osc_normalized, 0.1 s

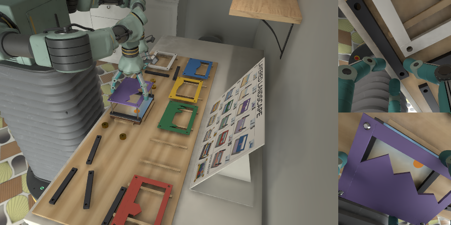R 429 -7 922, 0 -1 -100, -1 -100 1, 139, tips 0 -79 147, 68 36 147, -68 36 147. L 341 281 845, 0 -1 -100, 100 0 0, 30, tips 0 23 146, 20 -12 147, -20 -12 146. Base. Camera 770 -735 1499, -19 73 -66, 96 28 3

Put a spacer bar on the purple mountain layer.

[0.000, 0.000, -0.013, 0.000, 0.000, 0.000, -0.74, 0.000, 0.000, 0.000, 0.000, 0.000, 0.000, 0.000, 0.000, 0.000, 0.000, 0.000, 0.000, 0.000, 0.000, 0.000, 0.57, 0.000, 0.000, 0.000, 0.000, 0.000, 0.000, 0.000, 0.000, 0.000, 0.000, 0.000, 0.000]
